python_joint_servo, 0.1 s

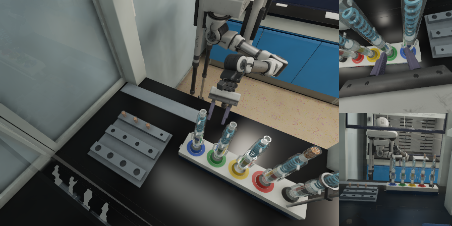R joints -81 81 65 117 115 81 -36, 768 216 281, 70 8 -71, 11 -99 0, 46. Torso joints 659. Base. Camera 1169 265 862, -47 -32 -82, -51 86 -4
arm.servo_j([-1.420, 1.410, 1.130, 2.037, 2.001, 1.408, -0.622])
arm.gripper.move(0.046)
torso.move(0.659)
base.move(0.000, 0.000, 0.000)

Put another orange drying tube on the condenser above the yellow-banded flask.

arm.servo_j([-1.374, 1.386, 1.191, 2.128, 2.080, 1.419, -0.737])
